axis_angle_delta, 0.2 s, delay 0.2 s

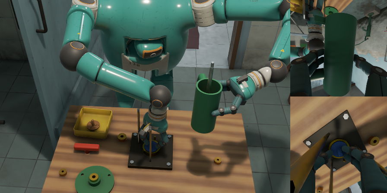R 506 16 62, -6 -9 -99, -59 -80 10, 24, tips 0 -23 145, 12 16 146, -12 20 146. L 574 180 310, 36 -91 -22, 93 37 0, 67, tips 0 43 145, 12 -40 146, -12 -42 147. Base. Camera 1347 -26 1049, -74 1 -67, 3 100 -1

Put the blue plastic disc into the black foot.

right position: -0.1 -0.1 1.4; gripper: 2.6; thumb: 0.0 0.1 0.0; index: 0.0 0.5 0.0; middle: 0.0 0.1 0.0
left position: -0.1 0.0 0.4; rotation: -0.71 0.70 -0.01 0.3; gripper: 5.2; thumb: 0.0 -4.7 -1.8; index: 0.0 4.0 -1.2; middle: 0.0 4.1 -1.2
base: 0.0 0.0 0.0
